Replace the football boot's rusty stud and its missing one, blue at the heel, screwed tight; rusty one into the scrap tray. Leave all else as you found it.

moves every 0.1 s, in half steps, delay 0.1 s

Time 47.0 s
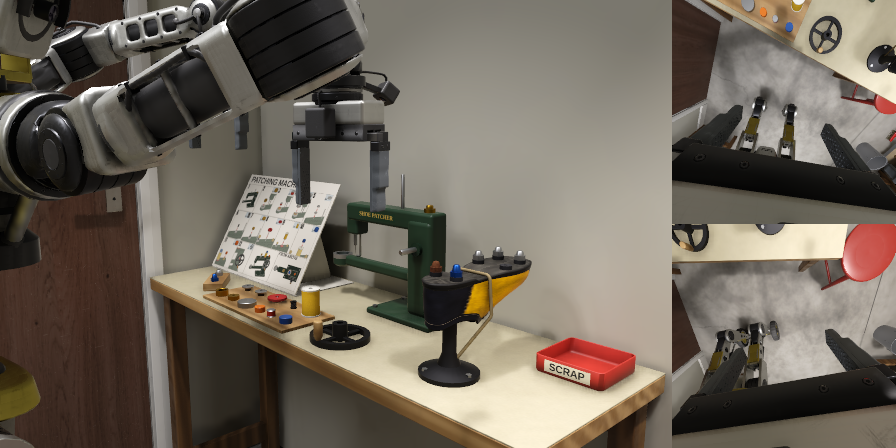C509 R502527445500600500579500438110e494484374 L450512518500600500578500438110e382469541

hold
E510504
E534513
E567525
E599537
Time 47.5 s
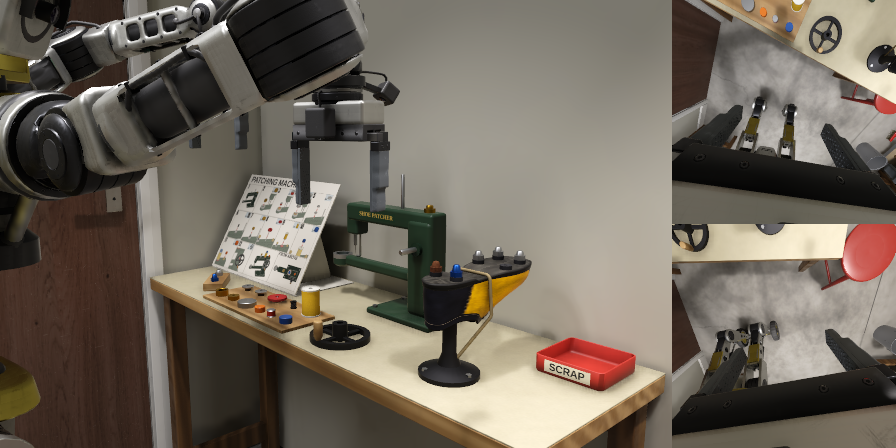C509 R502527445500600500579500438110e494484374 L450512518500600500578500438110e382469541

E621545
E629548
E620545
E597536
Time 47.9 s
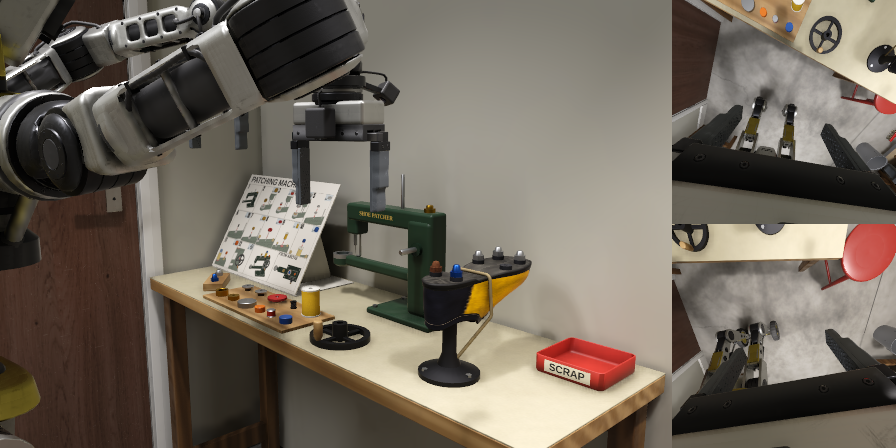C509 R502527445500600500579500438110e494484374 L450512519500600500578500438110e382469541

E562523
hold
hold
hold
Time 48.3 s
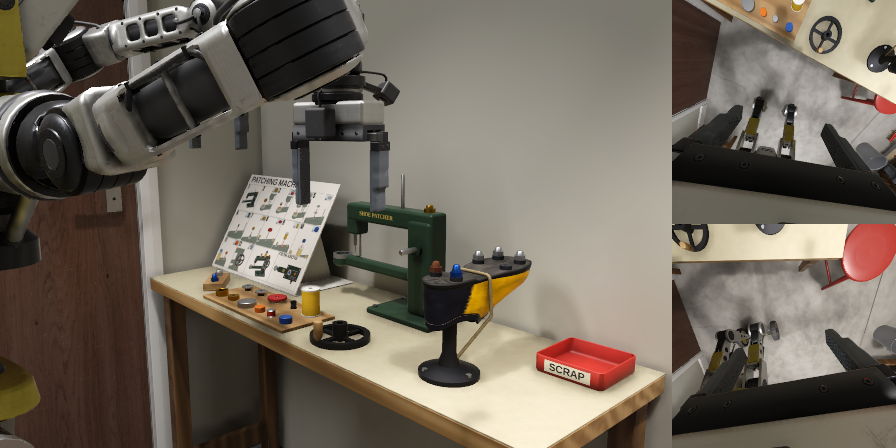C509 R502527445500600500579500438110e494484374 L450512518500600500578500438110e382469541

hold
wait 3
B501500497
B503500491
B506500483
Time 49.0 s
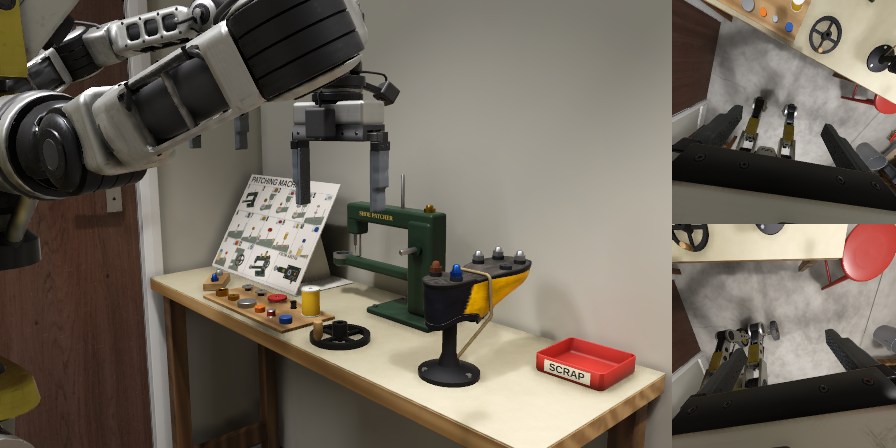C509 R502527444500600500578500438110e494484373 L450512518500600500578500437110e384469541

B508500475
B510500468
R500500497 L501500499 B513499461
B515499455
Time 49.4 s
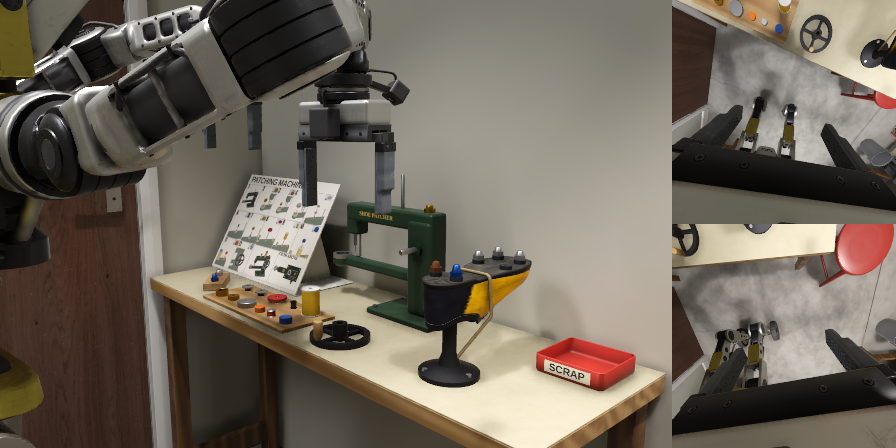C509 R504527437500600500573500431110e490484366 L459512516500600500572500431110e396469544

B517499449
B518499443
B520499437
L501500498 B522499432
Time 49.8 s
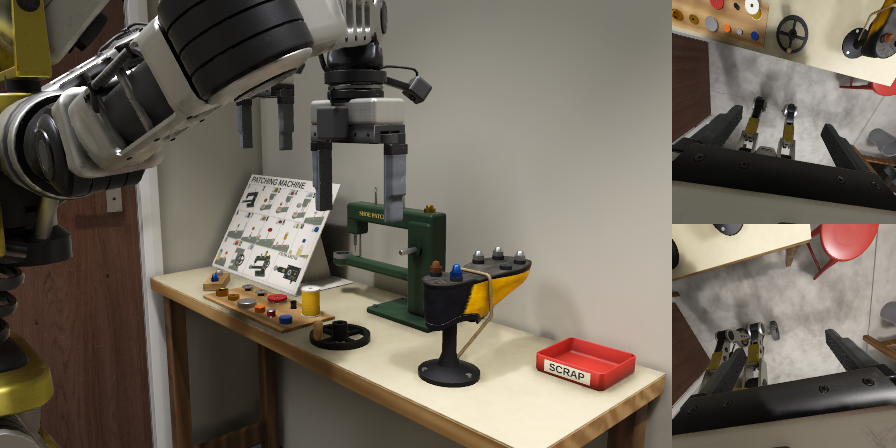C509 R507527425500600500562500422110e484484358 L474512509500600500562500421110e413469546

B523499429
B524498426
B525498423
B526498420
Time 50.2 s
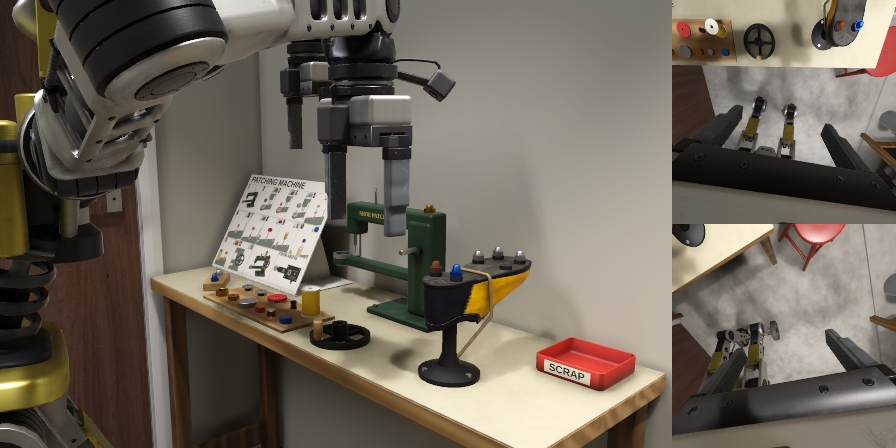C509 R508527403500600500541500409110e466484343 L496512493500600500540500409110e451469543

B526498419
B527498419
R498500498 B527498419
B526498420
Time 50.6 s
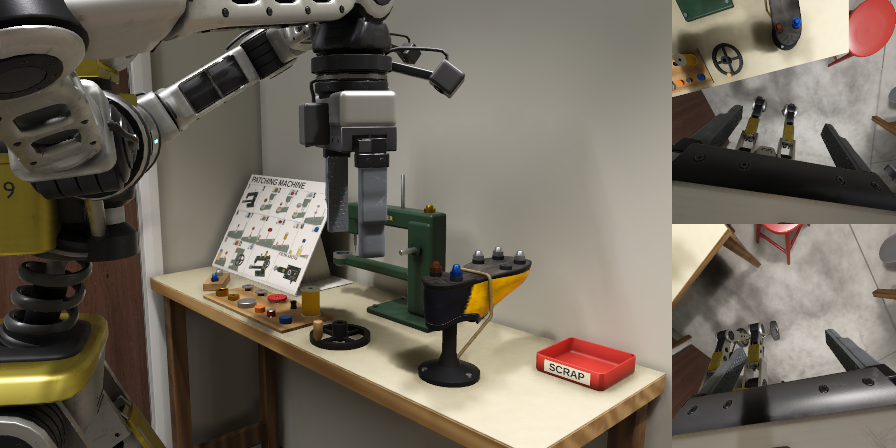C509 R503527382500600500517500401110e448485334 L514512472500600500516500401110e483469532

B525498421
B524498424
R500500500 B524499427
B523499430
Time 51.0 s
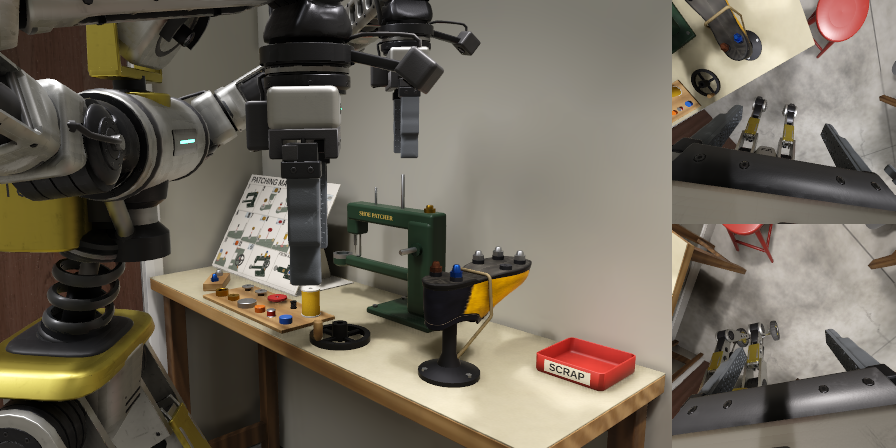C509 R494527363500600500492500400110e428485330 L526512448500600500492500400110e510469514

B521499434
R500500500 B520499439
B518499445
B516499451
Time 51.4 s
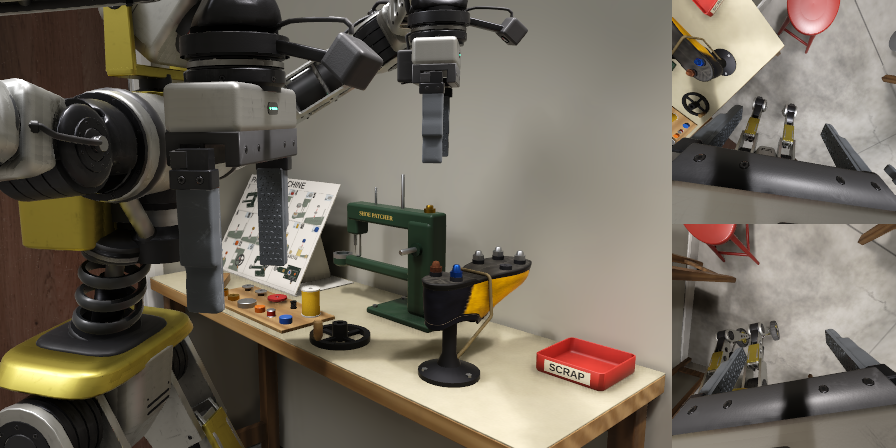C509 R483527350500600500473500404110e413485331 L531512427500600500472500404110e528469495

B514499457
R500500500 B512499464
L501500502 B509500471
B507500478
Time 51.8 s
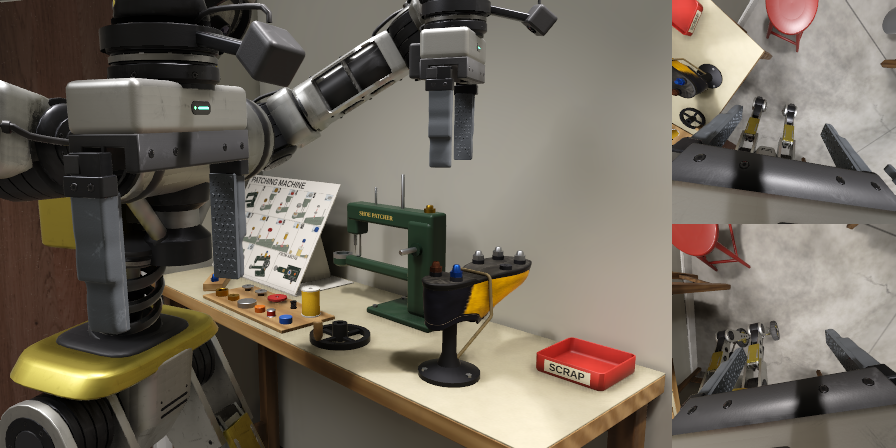C509 R475527343500600500462500408110e405484332 L532512414500600500462500408110e535469485

R501498502 B505500486
B502500493
L501500502
R499500503
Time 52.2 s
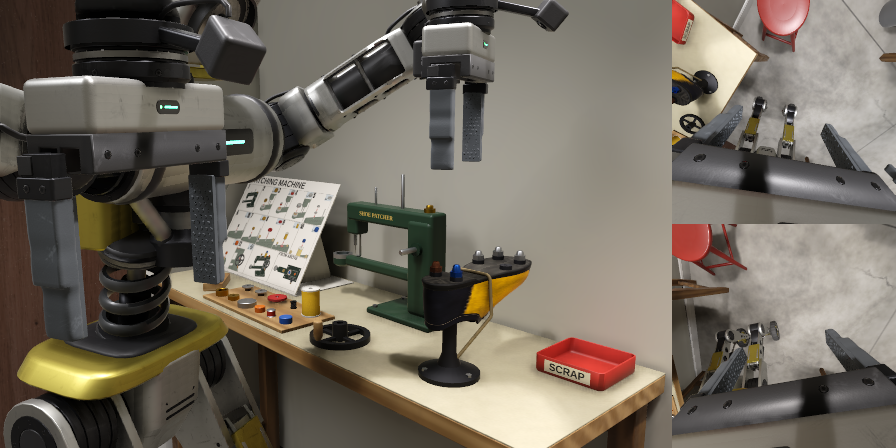C509 R472527341500600500457500410110e401484333 L533512409500600500457500410110e539469480

hold
hold
hold
L501506515500502500460
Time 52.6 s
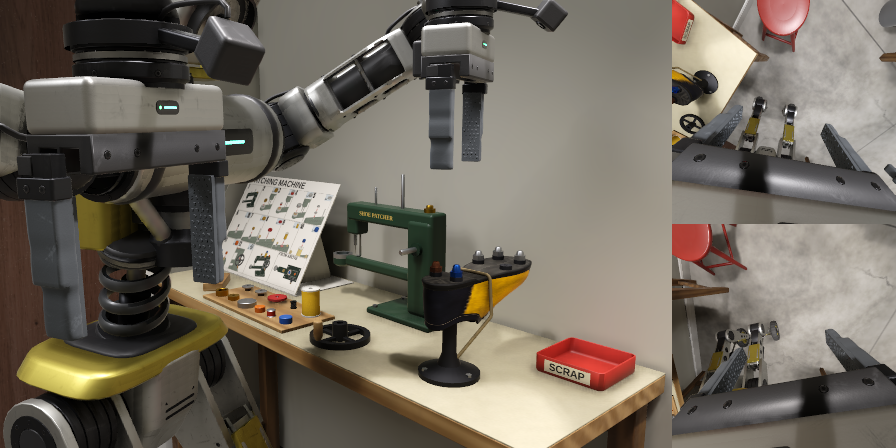C509 R472527341500600500457500410110e401484333 L533512409500600500457500410110e539469480

L504514532500504500460
L507524560500508500460
L510534583500512500462
L512540598500512500500
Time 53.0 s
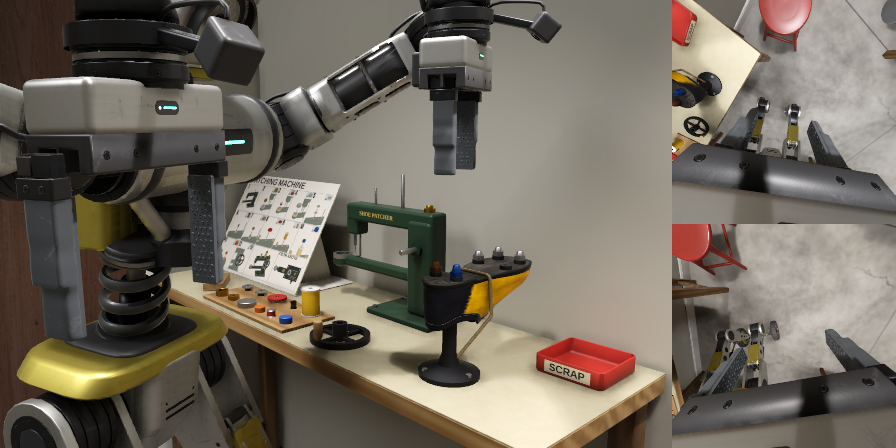C509 R472527341500600500457500410110e401484333 L534516419500600500453500412042e543472492

L512544603500512500500e513528602
L512544603501514502500e504530605
L513544604501514502500
L513544604502514499500
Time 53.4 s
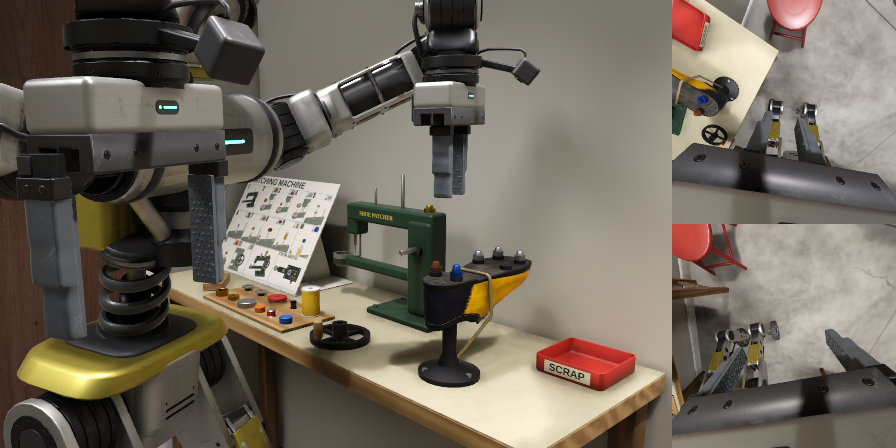C509 R472527341500600500457500410110e401484333 L536526441500600499444499417032e545480516

L512542603502514499500
L510542604501514502500
L511544605501514502500e455548603
L513544604502514499500e444544598
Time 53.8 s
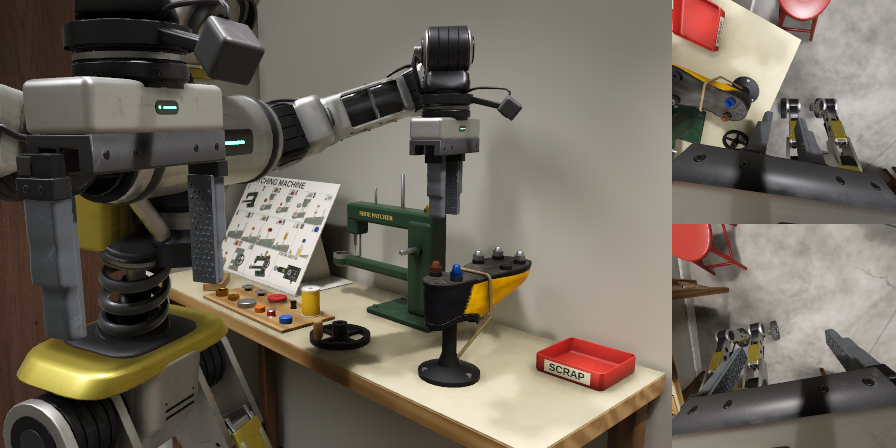C509 R472527341500600500457500410110e401484333 L539534462500600499436499423032e540488534

L512544603502514499500
L513542600502512499500
L511540594500512500500
L507540573500512500500
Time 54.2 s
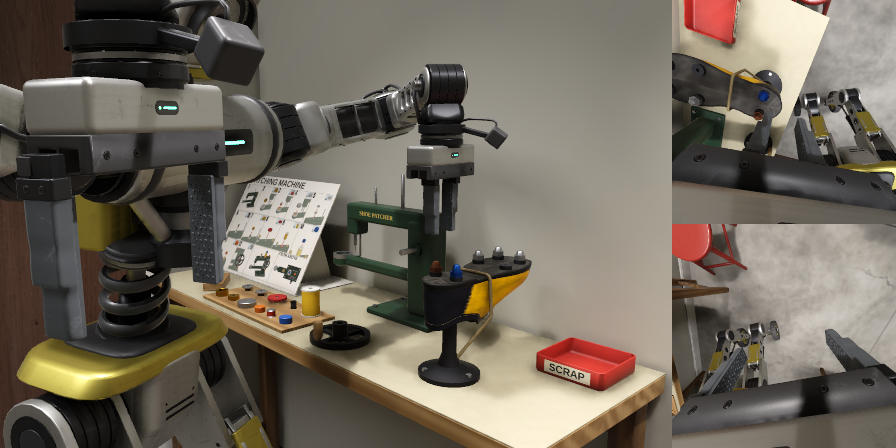C509 R472527341500600500457500410110e401484333 L542545487500600499428500431032e521502559

L506540549502508499500
L503532523503506501500
L501522506
L500512500
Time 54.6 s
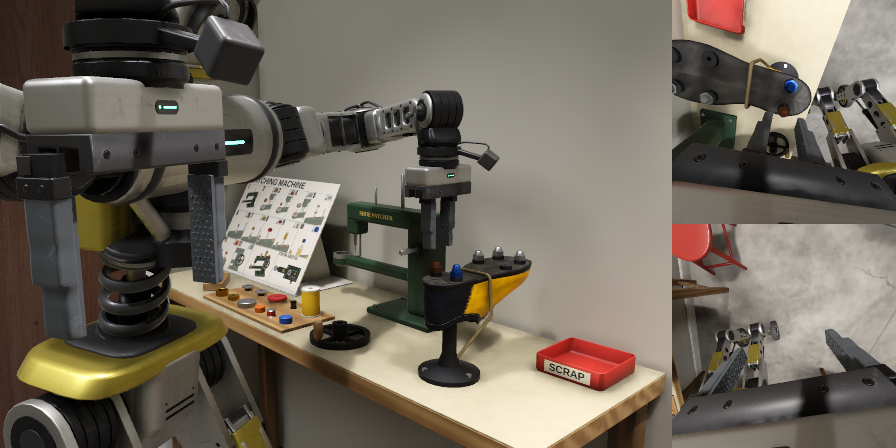C509 R472527341500600500457500410110e401484333 L542553496500600500424500435032e515505563

L500504500
hold
hold
hold
L498508501
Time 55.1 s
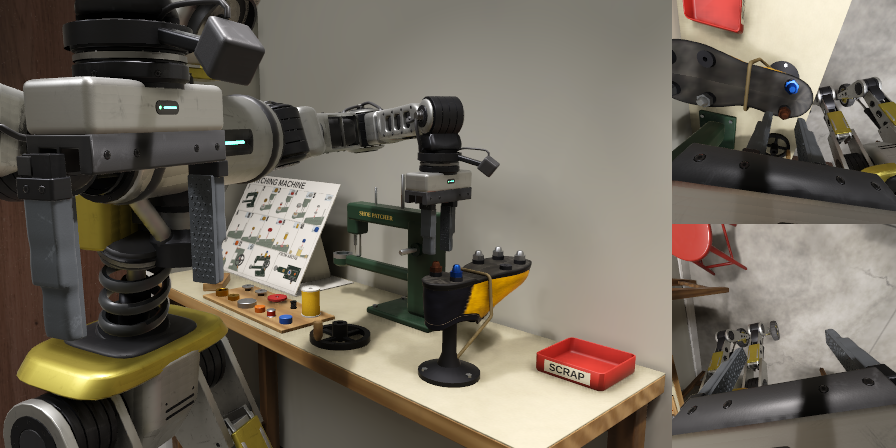C509 R472527341500600500457500410110e402484333 L542554496500600500424500435032e515505563

L498518501
L498524501
L498526501499500498500
L498526501
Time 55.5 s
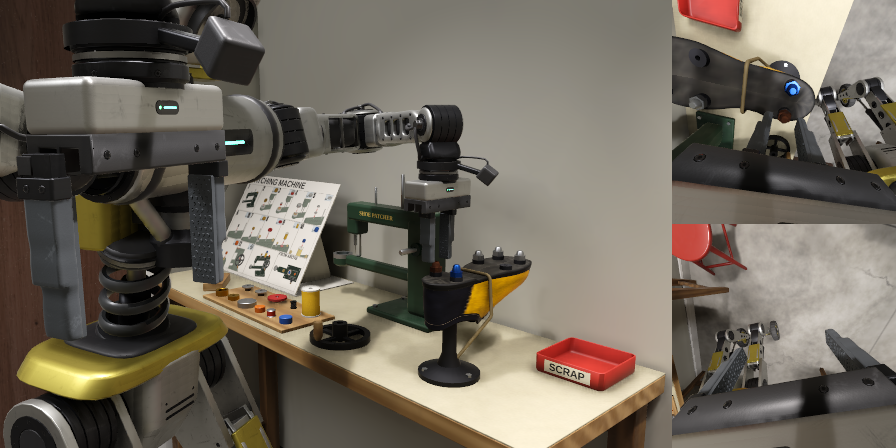C509 R472527341500600500457500410110e402484333 L542559497500600500424500435032e514506563

L500520500
L500510500
hold
L500500500
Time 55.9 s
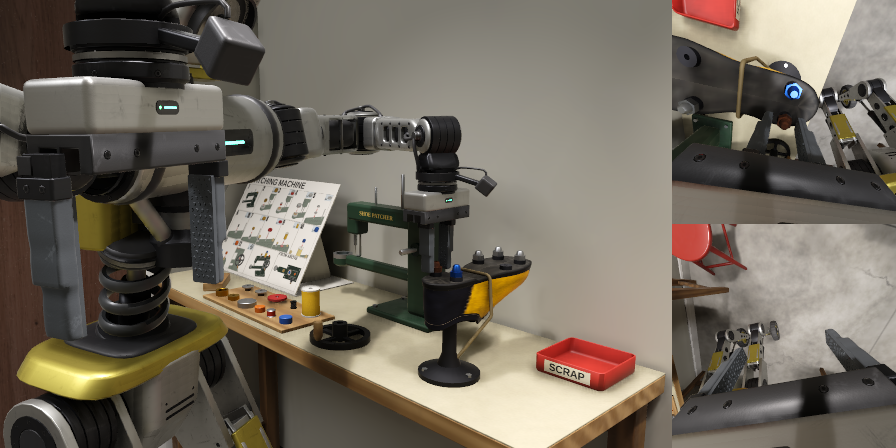C509 R472527341500600500457500410110e402484333 L542562497500600500424500435032e514506563

L500500500500500500468
hold
hold
hold
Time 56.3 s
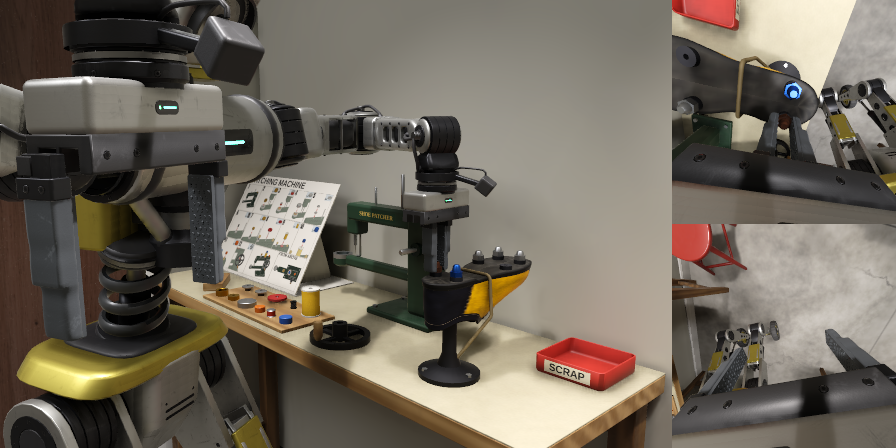C509 R472527341500600500457500410110e401484333 L542562497500600500424500435017e514506563

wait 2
L502500499500454500500
L502500499500410500500
L500500500500394500500
L500500500500392500500
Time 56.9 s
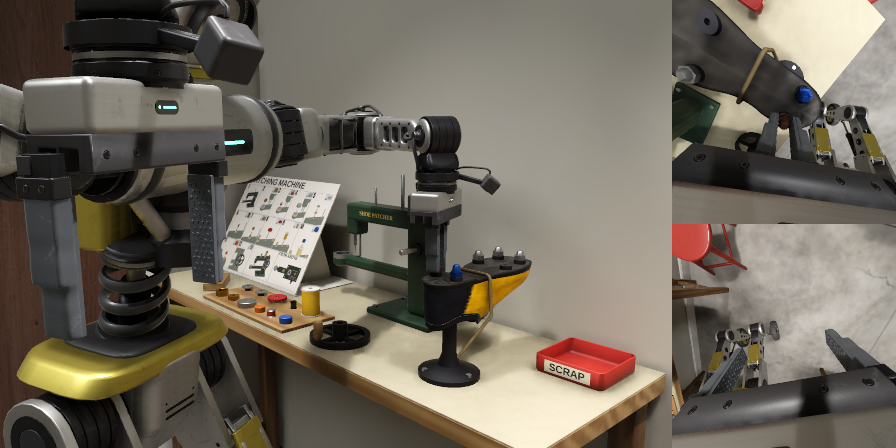C509 R472527341500600500457500410110e402484333 L542562497500600500468500405017e514506563

L500500500500394500500
L500500500500394500500
L500500500500394500500
L500500500500394500500
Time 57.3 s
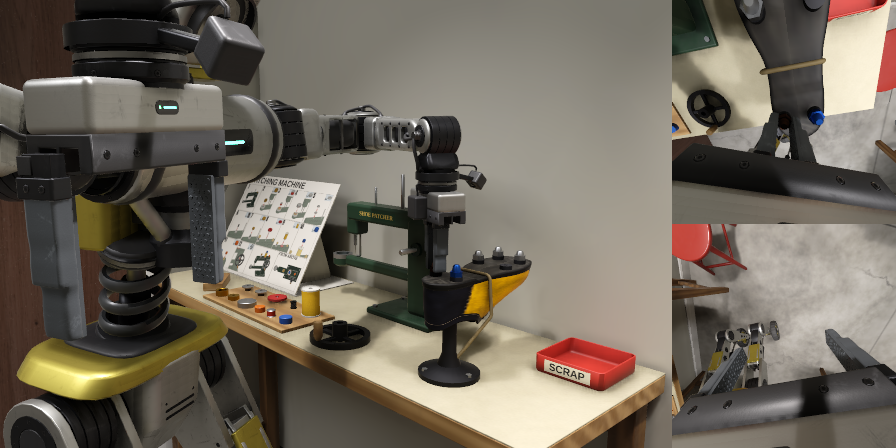C509 R472527341500600500457500410110e402484333 L542562497500600500538500407017e514506563

L500500500500394500500
L500500500500394500500
L500500500500394500500
L500500500500394500500
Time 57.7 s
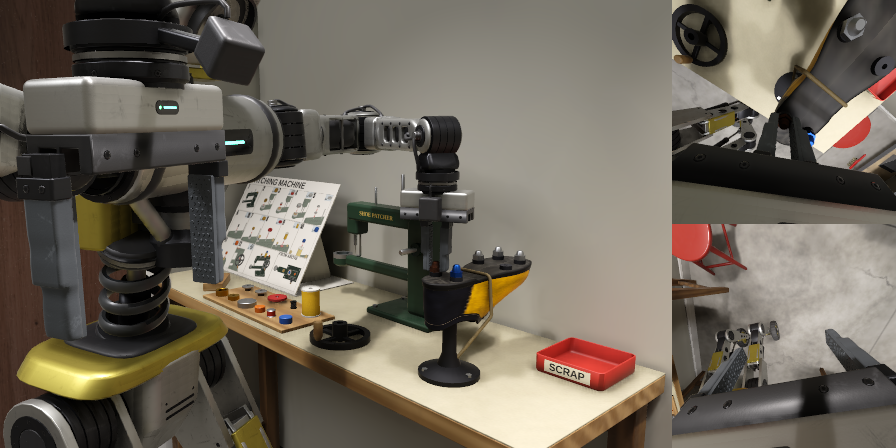C509 R472527341500600500457500410110e402484333 L542561497500600500596500473017e515506563

L500500500500394500500
L500500500499392498500
L500500500499392498500
L500500500500394500500
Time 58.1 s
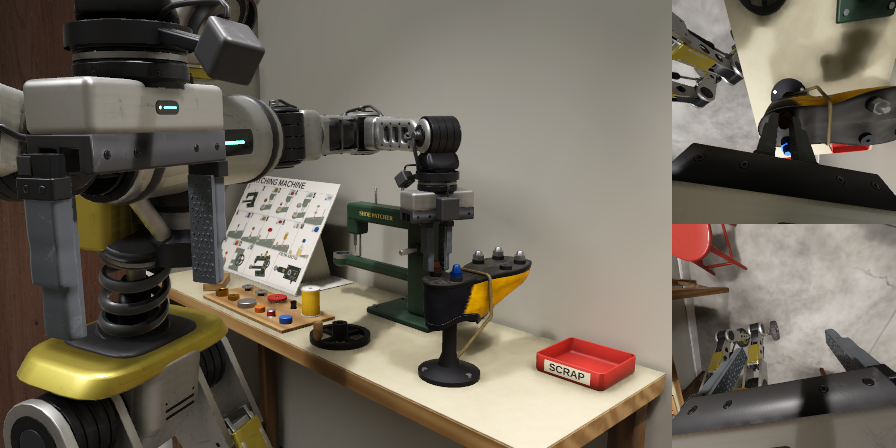C509 R472527341500600500457500410110e402484333 L542561497500600500590500543017e514506563

L500500500500394500500
L500500500500394500500
L500500500500394500500
L500500500500394500500
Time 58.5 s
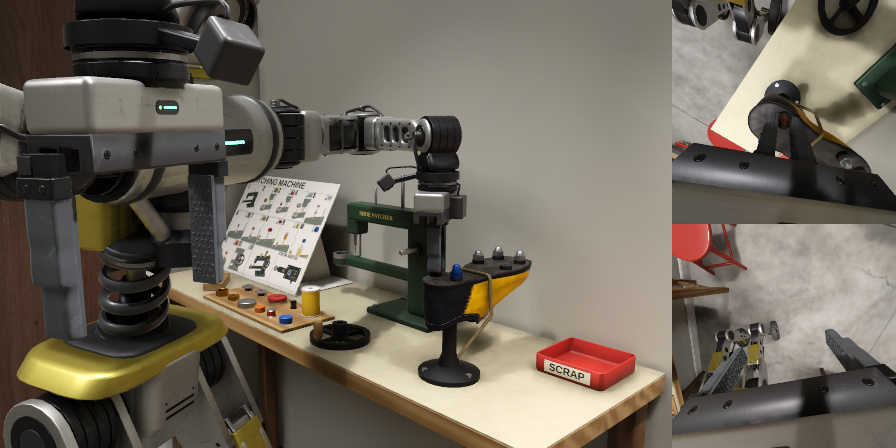C509 R472527341500600500457500410110e402484333 L542561497500600500521500598017e514506563

L500500500500394500500
L500500500500394500500
L500500500500394500500
L500500500500394500500
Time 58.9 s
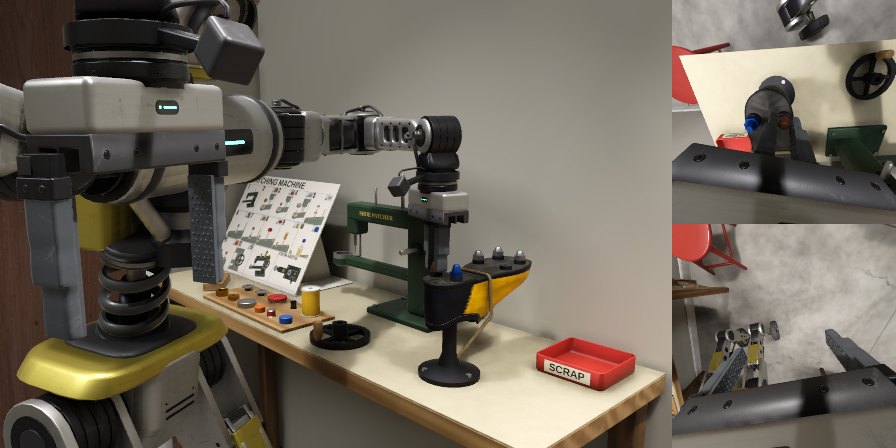C509 R472527341500600500457500410110e402484333 L542561497500600500444500583017e514507563

L500500500500394500500
L500500500500394500500
L500500500500392500500
L500500500500400500510
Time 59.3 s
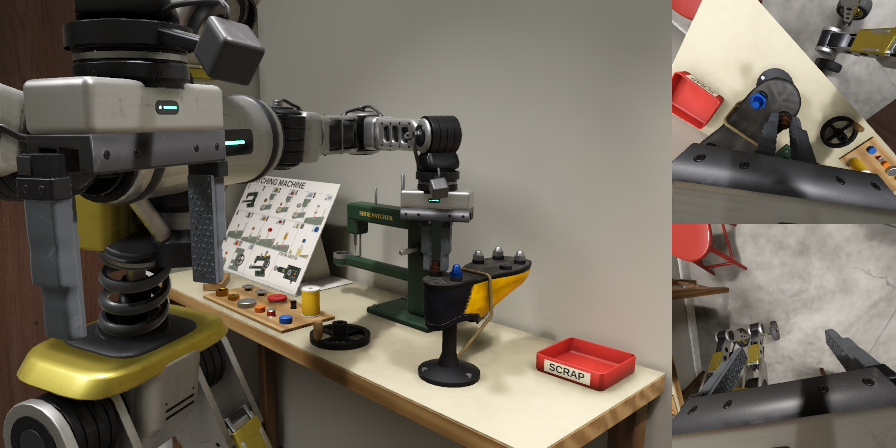C509 R472527341500600500457500410110e402484333 L542561497500600500403500526017e514507563

L500500500500440500500
L500500500500480500500
L500500500500496500500
L500500500500508500500
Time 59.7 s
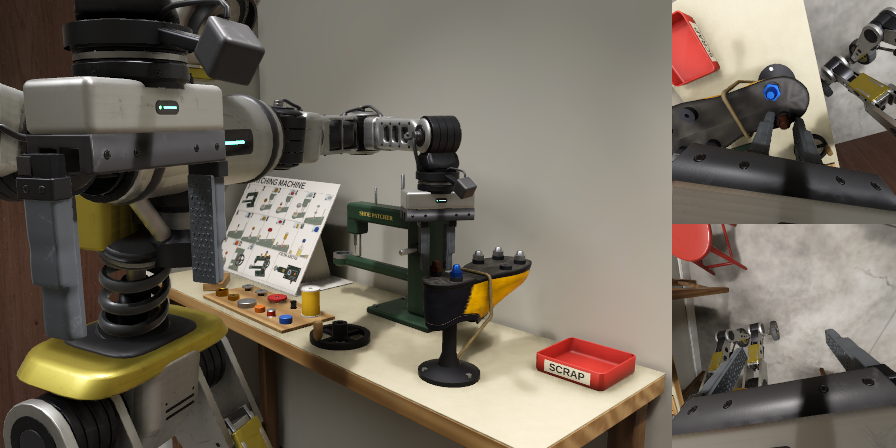C509 R472527341500600500457500410110e402484333 L542561497500600500401500488027e514507563

L500500500500546500500
L500500500500584500500
L500500500500602500500
L500500500500604500500
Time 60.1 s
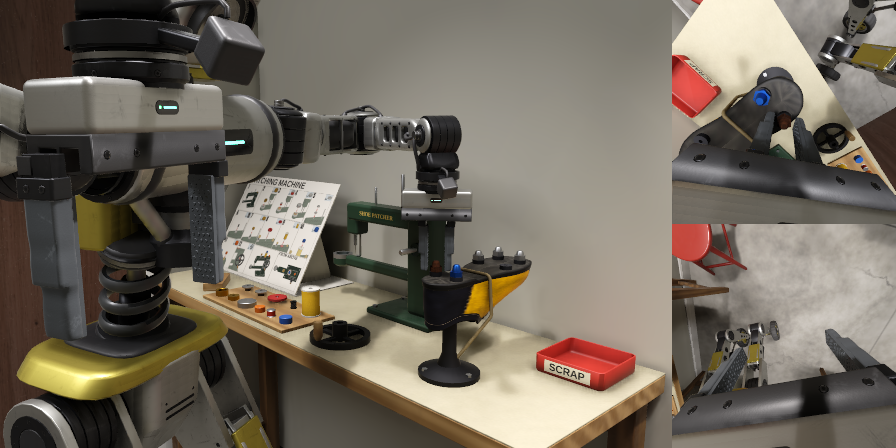C509 R472527341500600500457500410110e402484333 L542561497500600500409500541027e514507563

L500500500500604500500
L500500500500606500500
L500500500500606500500
L500500500500606500500
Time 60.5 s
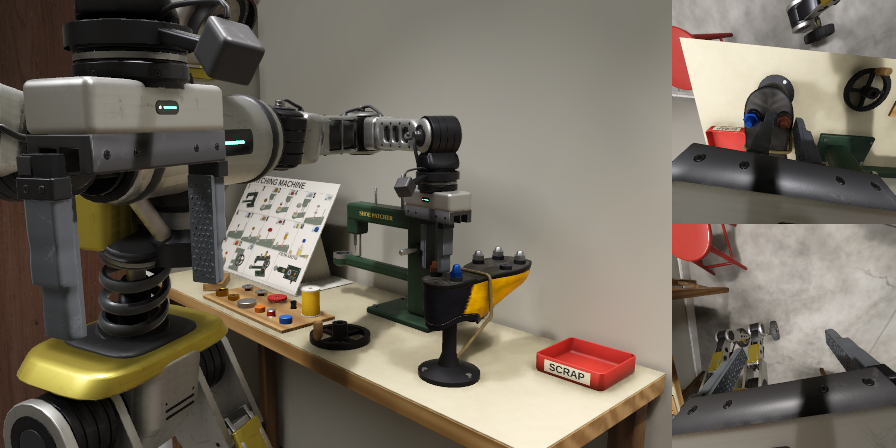C509 R472527341500600500457500410110e402484333 L542561497500600500466500594027e514507563

L500500500500606500500
L500500500500604500500
L500500500499604498500
L500500500499606498500
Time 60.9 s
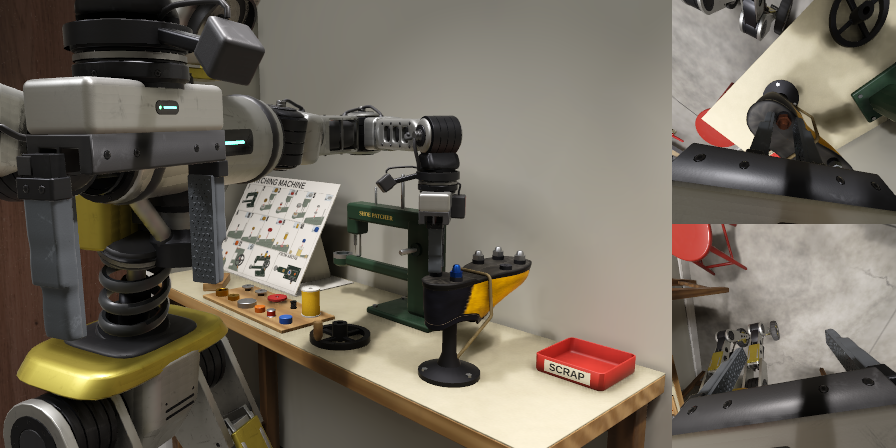C509 R472527341500600500457500410110e402484333 L542561497500600500535500594027e514507563

L500500500500606500500
L500500500500604500500
L500500500500604500500
L500500500500606500500
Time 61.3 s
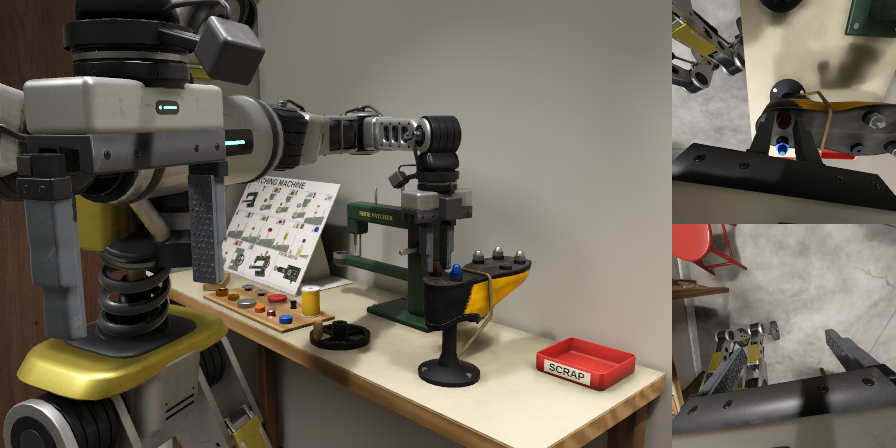C509 R472527341500600500457500410110e402484333 L542561497500600500595500530027e514507563

L500500500500606500500
L500500500500604500500
L500500500500604500500
L500500500500606500500
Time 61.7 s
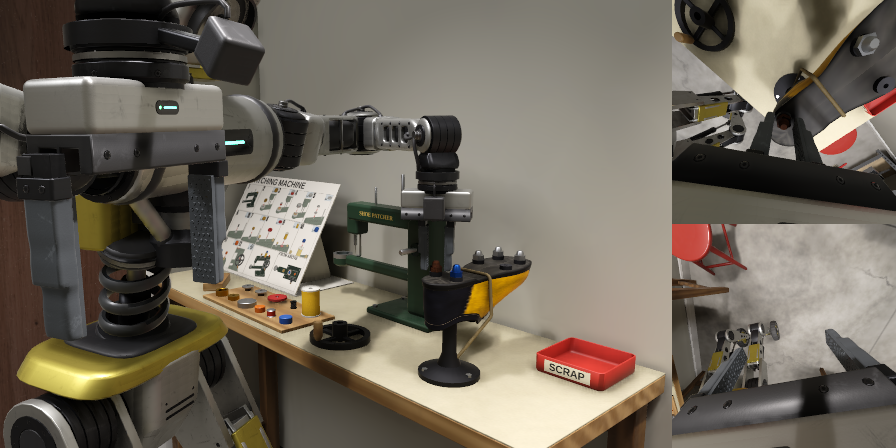C509 R472527341500600500457500410110e402484333 L542561497500600500588500453027e514507563

L500500500500606500500
L500500500500606500500
L500500500500606500500
L500500500500604500500
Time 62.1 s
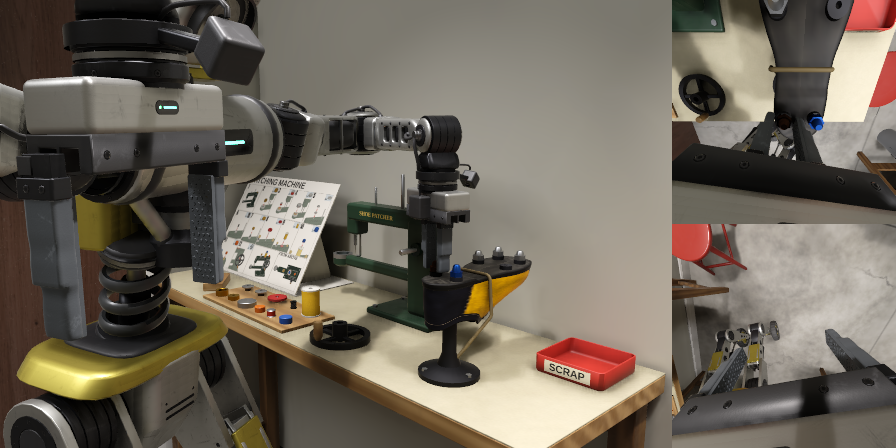C509 R472527341500600500457500410110e402484333 L542561497500600500536500407027e514507563

L500500500500604500500
L500500500500598500500
L500500500500560500500
L500500500500520500500
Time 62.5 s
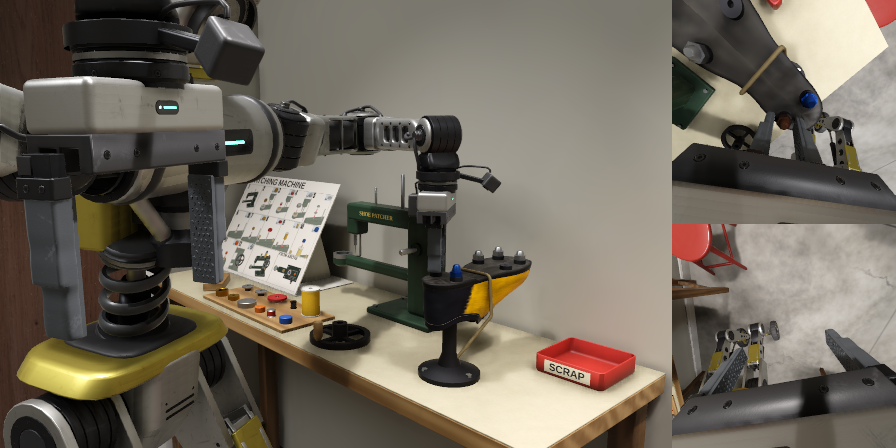C509 R472527341500600500457500410110e402484333 L542561497500600500462500408027e514507563

hold
L500500500500500500473
hold
hold
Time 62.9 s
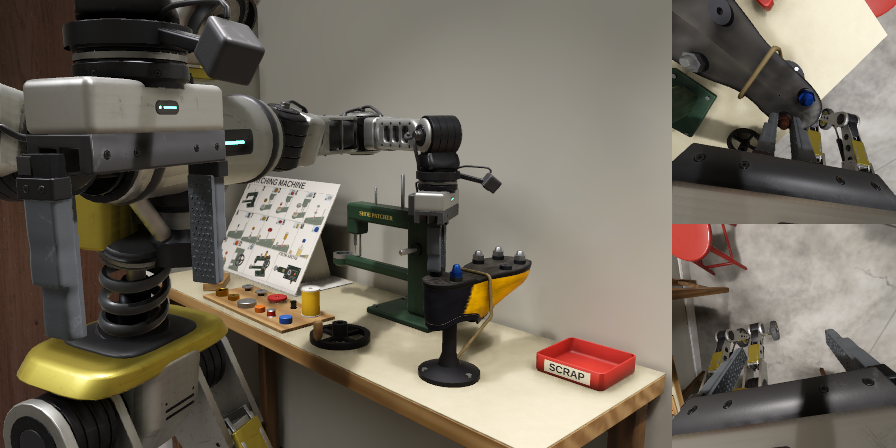C509 R472527341500600500457500410110e402484333 L542561497500600500460500408017e514507563

hold
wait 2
L500500500500456500500
L500500500500410500500
L500500500500396500500
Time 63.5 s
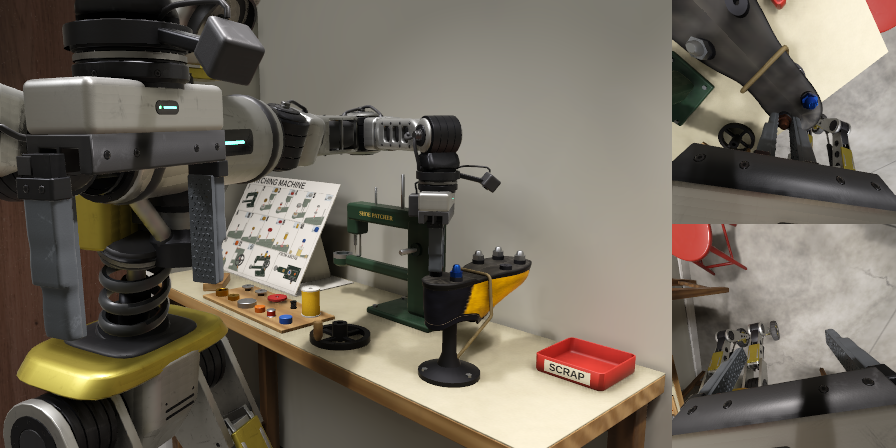C509 R472527341500600500457500410110e402484333 L542561497500600500493500400017e514507563

L500500500500396500500
L500500500500394500500
L500500500500394500500
L500500500500396500500
